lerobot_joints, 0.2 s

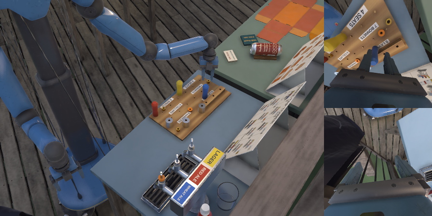R joints -7 9 104 0 -113 7, 478 -165 150, 0 0 -100, 0 100 0, 94. L joints 69 32 65 8 -99 -102, 297 703 127, 11 -9 -99, 56 83 -1, 36. Torso joints 833. Base. Camera 1244 -154 1341, -56 33 -76, 54 84 -4
{"right_j1.pos": -7.3, "right_j2.pos": 9.1, "right_j3.pos": 103.8, "right_j4.pos": 0.0, "right_j5.pos": -112.9, "right_j6.pos": 7.3, "right_grip.pos": 100, "left_j1.pos": 69.2, "left_j2.pos": 31.7, "left_j3.pos": 65.0, "left_j4.pos": 7.7, "left_j5.pos": -99.1, "left_j6.pos": -102.5, "left_grip.pos": 38, "t1.pos": 833.4, "forward.pos": 0.0, "left.pos": 0.0, "turn_left.pos": 0.0}

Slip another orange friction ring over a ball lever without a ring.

{"right_j1.pos": -7.3, "right_j2.pos": 9.1, "right_j3.pos": 103.7, "right_j4.pos": 0.0, "right_j5.pos": -112.9, "right_j6.pos": 7.3, "right_grip.pos": 100, "left_j1.pos": 71.9, "left_j2.pos": 34.7, "left_j3.pos": 52.7, "left_j4.pos": 7.8, "left_j5.pos": -90.3, "left_j6.pos": -108.4, "left_grip.pos": 38, "t1.pos": 833.5, "forward.pos": 0.0, "left.pos": 0.0, "turn_left.pos": 0.0}
